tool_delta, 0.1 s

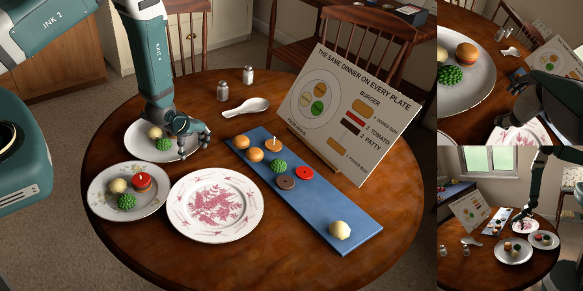R -74 739 835, 0 100 0, 69 1 72, 62, tips 15 8 125, 24 85 126, 7 85 125. Base. Camera 817, 0 65 76, 100 0 0

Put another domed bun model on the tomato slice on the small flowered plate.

R489552501499500502501t500500500i500500500m500500500 B500500500
